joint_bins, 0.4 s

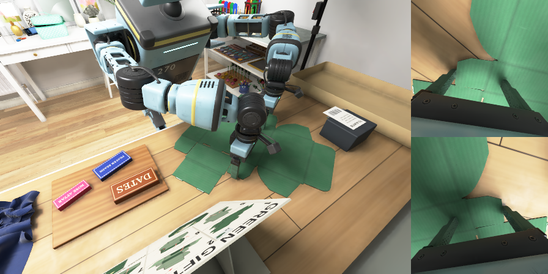R joints 125 13 -98 55 -85 84 -157, 661 -114 15, 0 0 -100, 32 -95 0, 102. L joints 132 27 -105 87 -83 79 -101, 571 132 15, 0 0 -100, 34 -94 0, 101. Torso joints 294. Base. Camera 888 -439 503, -57 44 -69, 63 77 -2

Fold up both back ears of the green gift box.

130 128 125 129 125 131 147 234 125 114 129 100 130 137 94 232 128 128 128 128
